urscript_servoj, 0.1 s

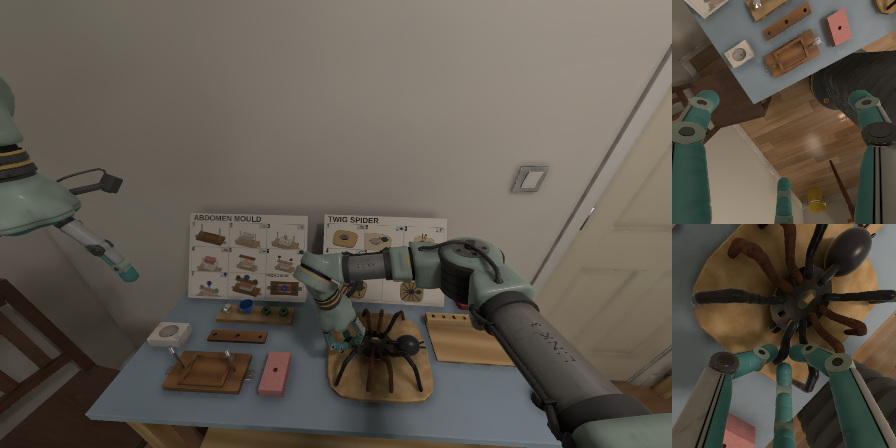R joints 88 5 -102 89 -133 118 30, 466 -24 88, -1 -31 -95, -97 -24 9, 14, tips 0 -16 147, 12 7 147, -12 7 146. L joints 148 66 -118 106 -116 140 -105, 368 400 396, 0 0 -100, 0 -100 0, 142, tips 0 82 147, 71 -41 147, -71 -41 147. Torso joints 369. Base. Camera 117 4 629, 87 1 -50, 1 -100 0
servoj([1.5357, 0.0920, -1.7768, 1.5511, -2.3215, 2.0571, 0.5236]) # right
rq_move(230) # right
set_thumb([0.000, -0.016, 0.147]) # right
set_index([0.012, 0.007, 0.147]) # right
set_middle([-0.012, 0.007, 0.146]) # right
servoj([2.5749, 1.1506, -2.0554, 1.8451, -2.0186, 2.4385, -1.8298]) # left
rq_move(0) # left
set_thumb([0.000, 0.082, 0.147]) # left
set_index([0.071, -0.041, 0.147]) # left
set_middle([-0.071, -0.041, 0.147]) # left
set_torso([0.369])
set_base([0.000, 0.000, 0.0000])

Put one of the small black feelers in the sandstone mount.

servoj([1.5258, 0.0912, -1.7801, 1.5469, -2.3267, 2.0490, 0.5270]) # right
rq_move(235) # right
set_thumb([0.000, -0.015, 0.146]) # right
set_index([0.012, 0.006, 0.146]) # right
set_middle([-0.012, 0.006, 0.146]) # right
